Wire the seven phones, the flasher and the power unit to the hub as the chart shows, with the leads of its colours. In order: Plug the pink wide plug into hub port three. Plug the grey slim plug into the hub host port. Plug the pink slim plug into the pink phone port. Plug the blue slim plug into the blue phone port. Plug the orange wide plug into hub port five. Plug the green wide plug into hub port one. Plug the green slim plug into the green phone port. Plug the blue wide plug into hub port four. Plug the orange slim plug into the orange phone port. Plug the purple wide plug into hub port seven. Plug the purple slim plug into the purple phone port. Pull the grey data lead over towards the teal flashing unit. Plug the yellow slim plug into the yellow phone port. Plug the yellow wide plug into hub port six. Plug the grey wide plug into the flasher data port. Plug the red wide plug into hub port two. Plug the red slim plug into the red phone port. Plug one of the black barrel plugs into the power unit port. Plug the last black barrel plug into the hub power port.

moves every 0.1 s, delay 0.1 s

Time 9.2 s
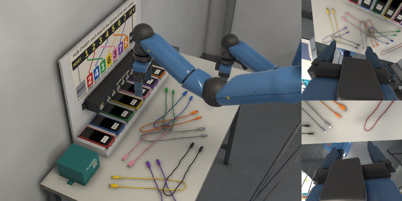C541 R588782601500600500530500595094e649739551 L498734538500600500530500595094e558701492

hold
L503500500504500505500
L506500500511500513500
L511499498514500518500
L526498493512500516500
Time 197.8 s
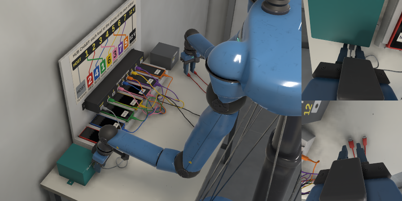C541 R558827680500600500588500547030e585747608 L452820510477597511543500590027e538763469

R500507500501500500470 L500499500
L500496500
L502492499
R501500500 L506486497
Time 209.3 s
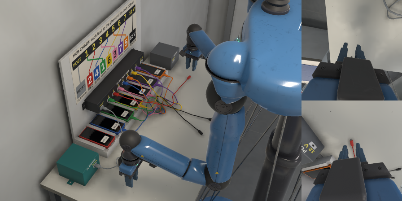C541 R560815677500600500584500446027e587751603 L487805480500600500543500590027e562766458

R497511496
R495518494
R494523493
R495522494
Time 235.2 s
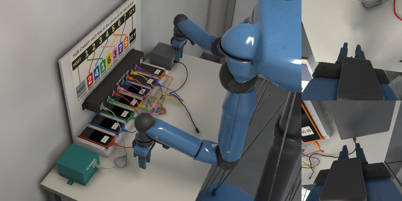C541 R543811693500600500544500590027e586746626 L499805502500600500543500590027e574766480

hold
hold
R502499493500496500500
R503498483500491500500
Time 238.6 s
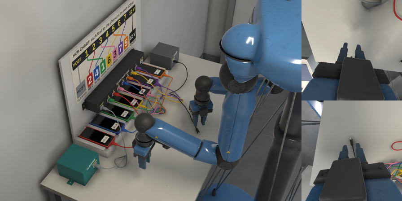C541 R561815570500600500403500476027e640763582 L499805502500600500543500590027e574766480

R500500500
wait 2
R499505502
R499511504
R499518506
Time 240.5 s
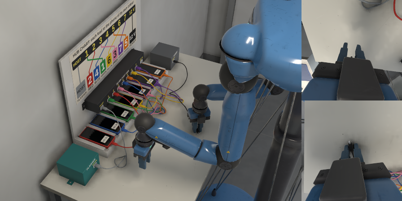C541 R560829574500600500403500476010e639763580 L499805502500600500543500590027e574766480

hold
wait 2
R500495499
R500489500
R499482503500503500500
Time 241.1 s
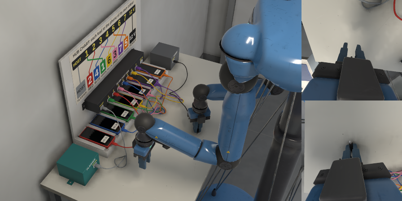C541 R560828574500600500403500476010e639763580 L499805502500600500543500590027e574766480

R496475508500507500500
R491470515500514500500
R488467521500520500500
R485466526500524499500
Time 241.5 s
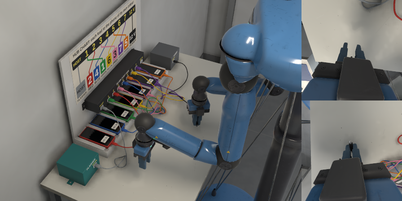C541 R557816579500600499400499492010e636764578 L499805502500600500543500590027e574766480

R483466530501527500500
R481469533501529503500
R479472535501530507500
R477475538502530509500
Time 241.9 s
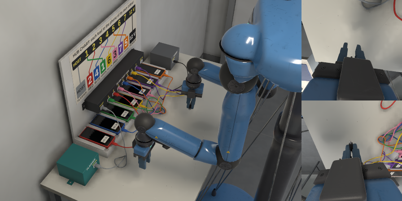C541 R550803590498600500404498528010e628765576 L499805502500600500543500590027e574766480

R477477540502531509500
R476478541501532509500
R475478542500532509500
R476479541498532506500
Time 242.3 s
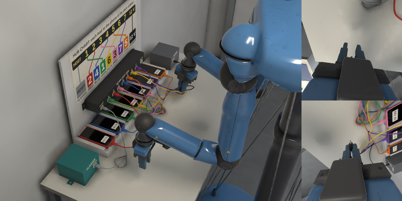C541 R539791610484598506434484574010e614766580 L499805502500600500543500590027e574766480

R477480541497532504500
R476485540497531503500
R475490538496530502500
R474497536494529499500
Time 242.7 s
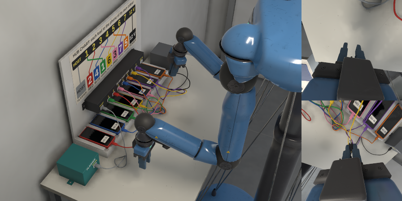C541 R528784629482598510478486597010e598763589 L499805502500600500543500590027e574766480

R472502534493529496500
R471504533493529495500
R472505532493527494500
R474507528494523494500
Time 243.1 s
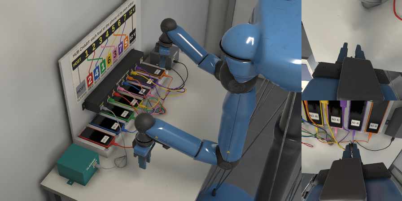C541 R517784642491599506517495598010e584757599 L499805502500600500543500590027e574766480

R476509523495517494500
R479511516497510496500
R482512510
R487510506
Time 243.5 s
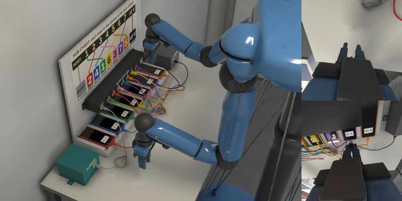C541 R505789653501600499543500590010e569745610 L499805502500600500543500590027e574766480

R493506503501500501500
R497503501
hold
R500500500
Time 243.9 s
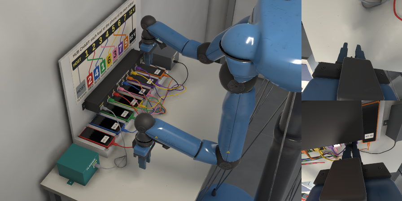C541 R502792655500600500544500590010e568744611 L499805502500600500543500590027e574766480

hold
hold
R497499502
R493499504
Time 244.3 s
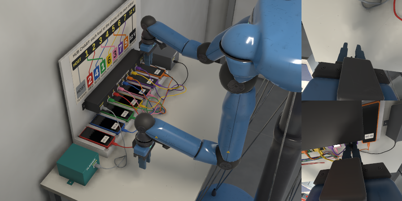C541 R502792655500600500543500590010e567744611 L499805502500600500543500590027e574766480

R491499504
R491499504
R492500504
R492499504
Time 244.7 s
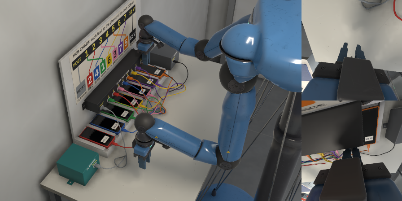C541 R498792657501600500543500590010e564740613 L499805502500600500543500590027e574766480

R494500503501500502500
R494500503
hold
hold
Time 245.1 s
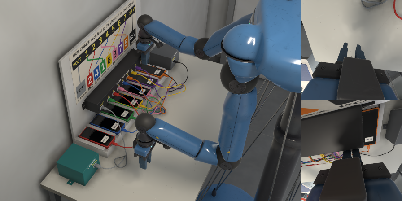C541 R498792657501600500543500590010e564740613 L500805502500600501543500590027e574766480

R491500505501500503500
R487500507502500504500
R487500507503500504500
R486501507503500505500
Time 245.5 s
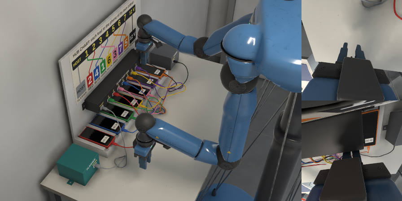C541 R497792657499600500543500590010e563739614 L500804502500600501543500590027e574766480

hold
R487500507
R494500504501500502500
R500499500500500499500
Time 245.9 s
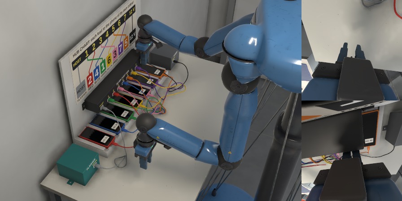C541 R497792657499600500543500590010e563740614 L500804502500600501543500590027e574766480

R501499499
R501499499500500500500
hold
hold
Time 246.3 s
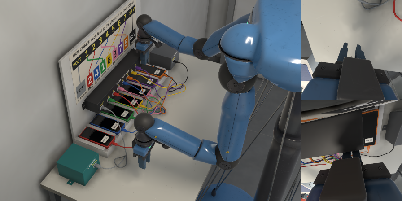C541 R497792657500600500543500590010e563740613 L499805502500600500543500591027e574766480

R500499500500500500512
hold
hold
hold
hold
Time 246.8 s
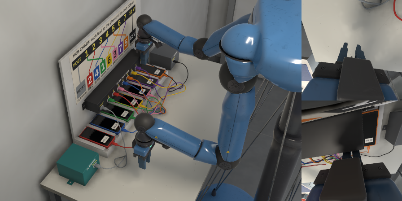C541 R497792657500600500543500590014e564740613 L499805502500600500543500590027e574766480

hold
hold
R501497499
R503494498
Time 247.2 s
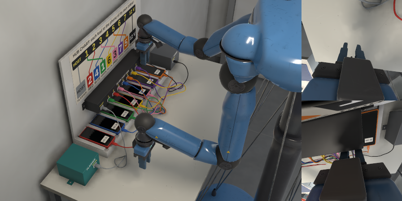C541 R497792657500600500544500590022e564740613 L499805502500600500543500590027e574766480

R509490495
R516487492
R526492488
R535499484
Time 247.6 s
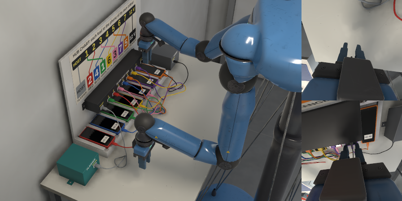C541 R501787655500600500544500590022e567743612 L499805502500600500543500590027e574766480

R541506481502500503500
R543512479504500506500
R545515478
R545514478
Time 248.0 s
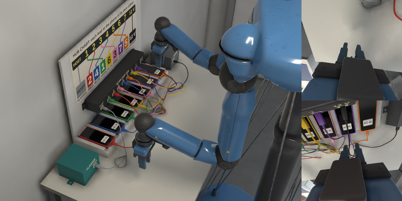C541 R521790646494600504544499590022e588759599 L499805502500600500543500590027e574766480

R545514479
R545515479500500499540 L500500500500500500540
R545515478500500499540 L500500500500500500540
R545514478500500499540 L500500500500500500540
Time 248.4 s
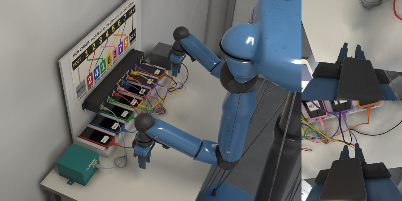C541 R541797636494600504543498590022e607765586 L499805502500600500543500590027e574766480

R544513479497500497540 L500500500500500500540
R540512480495500495540 L500499500500500500540
R529509485497500496540 L500499500500500500540
R517506491499500498528 L500500500500500500530
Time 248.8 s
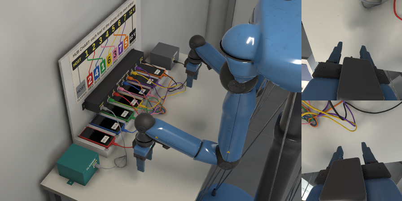C541 R558802628498600501544500590066e617766578 L499805502500600500543500590064e574766480

R508503496
hold
hold
hold
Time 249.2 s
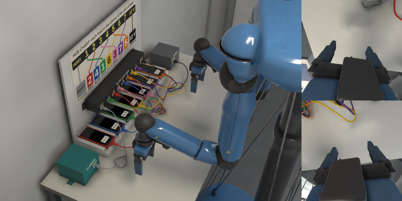C541 R563803626500600500544500590094e621766575 L499805502500600500543500590094e574766480

hold
hold
hold
hold
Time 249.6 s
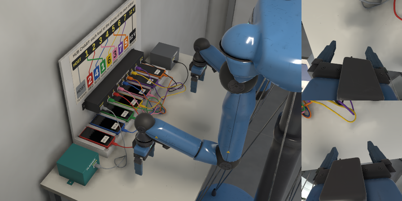C541 R563803626500600500544500590094e621766575 L499805502500600500543500590094e574766480

hold
hold
hold
hold
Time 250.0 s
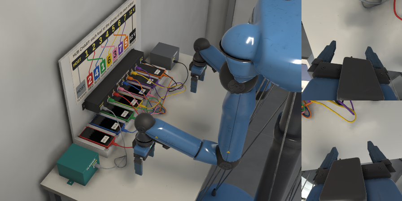C541 R563803626500600500544500590094e621766575 L499805502500600500543500590094e574766480

done
